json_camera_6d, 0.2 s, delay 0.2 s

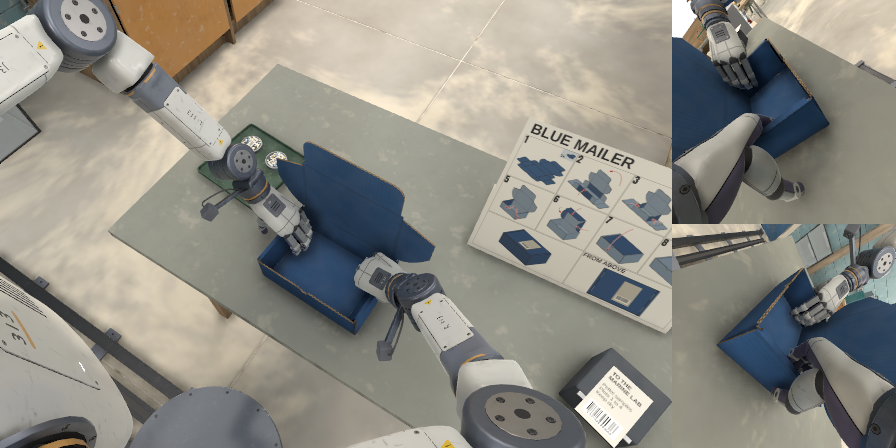R 87 129 902, 21 22 95, -83 -47 29, 19, tips 16 30 124, 21 65 126, 4 64 126, -12 61 121, -27 60 109. L -123 35 979, -3 46 89, -85 -48 23, 76, tips 15 -2 124, 21 -92 125, 4 -93 125, -12 -92 121, -28 -95 107. Base. Camera 1656, -1 -52 -86
{"right": {"position": [0.087, 0.129, 0.902], "rotation": [-0.515, 0.853, -0.079, -0.830, -0.474, 0.293], "gripper": 0.019, "thumb": [0.016, 0.030, 0.124], "index": [0.021, 0.065, 0.126], "middle": [0.004, 0.064, 0.126], "ring": [-0.012, 0.061, 0.121], "little": [-0.027, 0.060, 0.109]}, "left": {"position": [-0.123, 0.035, 0.979], "rotation": [-0.534, 0.741, -0.407, -0.845, -0.485, 0.225], "gripper": 0.076, "thumb": [0.015, -0.002, 0.124], "index": [0.021, -0.092, 0.125], "middle": [0.004, -0.093, 0.125], "ring": [-0.012, -0.092, 0.121], "little": [-0.028, -0.095, 0.107]}, "base": [0.000, 0.000, 0.000]}

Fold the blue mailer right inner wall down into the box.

{"right": {"position": [0.088, 0.129, 0.902], "rotation": [-0.516, 0.853, -0.078, -0.829, -0.475, 0.295], "gripper": 0.002, "thumb": [0.018, 0.057, 0.113], "index": [0.020, 0.049, 0.120], "middle": [0.004, 0.054, 0.123], "ring": [-0.012, 0.060, 0.121], "little": [-0.027, 0.060, 0.109]}, "left": {"position": [-0.123, 0.035, 0.980], "rotation": [-0.533, 0.741, -0.408, -0.845, -0.485, 0.224], "gripper": 0.075, "thumb": [0.016, -0.001, 0.124], "index": [0.020, -0.091, 0.125], "middle": [0.004, -0.092, 0.125], "ring": [-0.012, -0.092, 0.121], "little": [-0.028, -0.095, 0.106]}, "base": [0.000, 0.000, 0.000]}
